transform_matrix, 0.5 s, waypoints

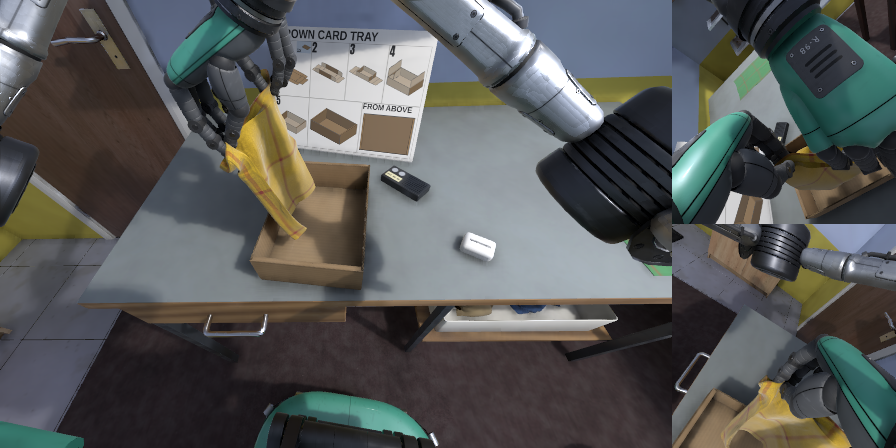R 421 184 1046, -1 1 -100, -2 100 1, 0, tips 11 51 119, 21 55 125, 3 60 127, -12 51 122, -28 53 109. L 532 170 1071, 1 1 -100, 0 100 1, 0, tips 17 -45 121, 16 -60 125, 3 -57 125, -12 -53 121, -27 -54 110. Base. Head 8 40. Camera 171 12 1222, 61 11 -78, 14 -99 -3
right matrix: -1.000 -0.021 -0.008 0.421 -0.021 1.000 0.008 0.184 0.008 0.008 -1.000 1.046; gripper: 0.000; thumb: 0.011 0.051 0.119; index: 0.021 0.055 0.125; middle: 0.003 0.060 0.127; ring: -0.012 0.051 0.122; little: -0.028 0.053 0.109
left matrix: -1.000 0.003 0.010 0.532 0.003 1.000 0.008 0.170 -0.010 0.008 -1.000 1.071; gripper: 0.000; thumb: 0.017 -0.045 0.121; index: 0.016 -0.060 0.125; middle: 0.003 -0.057 0.125; ring: -0.012 -0.053 0.121; little: -0.027 -0.054 0.110
base: 0.000 0.000 0.000
head: 0.141 0.696

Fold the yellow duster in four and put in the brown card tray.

right matrix: -1.000 -0.021 -0.009 0.420 -0.021 1.000 0.008 0.205 0.008 0.009 -1.000 1.016; thumb: 0.019 0.074 0.105; index: 0.019 0.036 0.115; middle: 0.005 0.047 0.121; ring: -0.012 0.052 0.122; little: -0.028 0.054 0.109
left matrix: -1.000 0.005 0.011 0.532 0.005 1.000 0.007 0.193 -0.011 0.007 -1.000 1.046; thumb: 0.020 -0.073 0.105; index: 0.020 -0.038 0.116; middle: 0.004 -0.048 0.120; little: -0.027 -0.055 0.110
